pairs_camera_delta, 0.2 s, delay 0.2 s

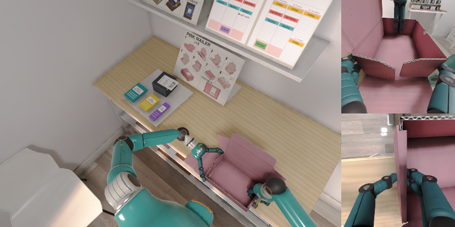R 397 390 1085, 1 49 87, -74 -58 33, 3, tips 0 -8 142, 12 11 145, -12 11 145. L 228 267 1174, 72 69 -9, -67 65 -36, 126, tips 0 90 136, 12 -88 137, -12 -87 139. Base. Camera 1190, -9 -54 -84

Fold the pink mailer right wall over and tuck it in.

R: position x=+1 y=+4 z=+7 rotation rx=-6.8 ry=+7.2 rz=-4.0 grip=-2 thumb thumb_x=+0 thumb_y=+7 thumb_z=-2 index index_x=+0 index_y=-13 index_z=-6 middle middle_x=+0 middle_y=-12 middle_z=-5 | L: position x=+0 y=+0 z=+0 thumb thumb_x=+0 thumb_y=-1 thumb_z=+0 index index_x=+0 index_y=+1 index_z=+1 middle middle_x=+0 middle_y=+1 middle_z=+0 | base forward=+0 left=+0 turn_left=+0.0
